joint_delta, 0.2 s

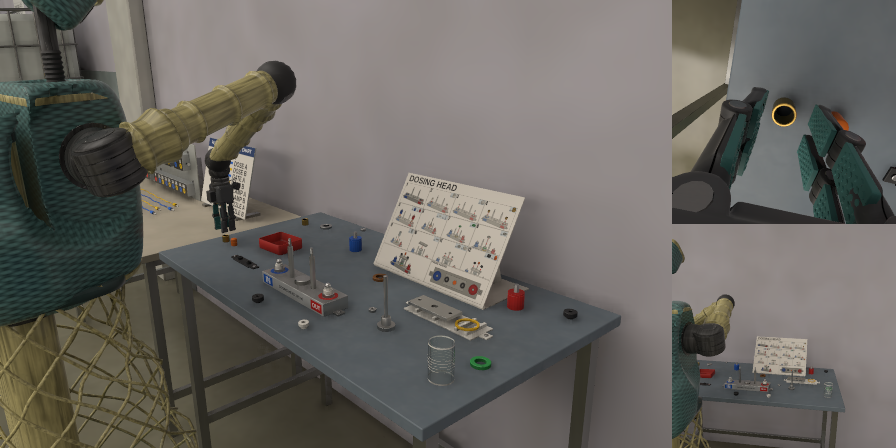R joints 107 -5 57 97 -75 -55 96, 593 248 61, 0 -1 -100, -8 -100 1, 40. Torso joints 731. Base. Camera -377 -1515 668, 61 73 -30, 76 -65 -4

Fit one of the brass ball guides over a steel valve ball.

R496497494497497505501500 B500500500
